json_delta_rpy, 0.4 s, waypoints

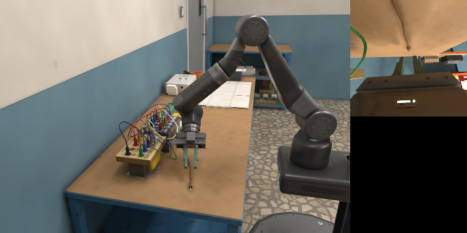R 498 241 60, -15 75 -64, -98 -19 0, 23. Base. Camera 294 1139 628, 25 -89 -38, -96 -26 -3

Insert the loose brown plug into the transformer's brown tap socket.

{"arm": {"position": {"x": -7.3, "y": 38.0, "z": -37.5}, "rotation": {"roll": 0.0, "pitch": 0.1, "yaw": 1.0}}}
